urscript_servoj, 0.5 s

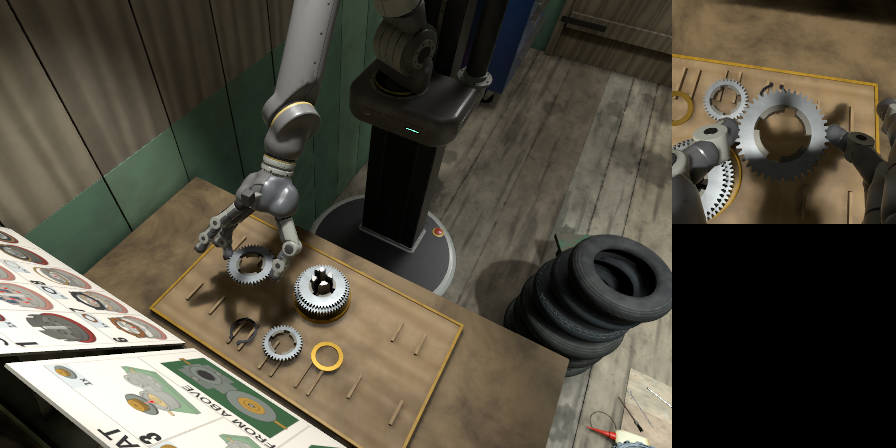R joints 21 21 18 125 10 -5 72, 658 -17 150, 63 4 -78, 8 -100 1, 84, tips 0 -56 176, 30 96 176, 0 51 178, -30 96 176. Torso joints 754. Camera 1004 364 861, -55 -31 -77, -51 86 2
servoj([0.3579, 0.3742, 0.3223, 2.1901, 0.1742, -0.0940, 1.2579])
rq_move(115)
set_thumb([0.000, -0.056, 0.176])
set_index([0.030, 0.096, 0.176])
set_middle([0.000, 0.051, 0.178])
set_ring([-0.030, 0.096, 0.176])
set_torso([0.754])

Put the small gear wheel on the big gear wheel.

servoj([0.3478, 0.2698, 0.4859, 2.3497, 0.1800, -0.1418, 1.2708])
rq_move(139)
set_thumb([0.000, -0.034, 0.174])
set_index([0.030, 0.095, 0.176])
set_middle([0.000, 0.018, 0.172])
set_ring([-0.030, 0.095, 0.176])
